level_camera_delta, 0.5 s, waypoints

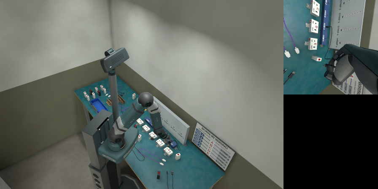R 253 1395 992, 41 79 -45, 35 31 88, 1, tips 18 34 107, 19 53 110, 7 46 62. Base. Camera 1617, 1 65 76, 100 -1 0

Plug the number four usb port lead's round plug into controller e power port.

R541478488521522475499t501513492i504483486m500499501 B500500500
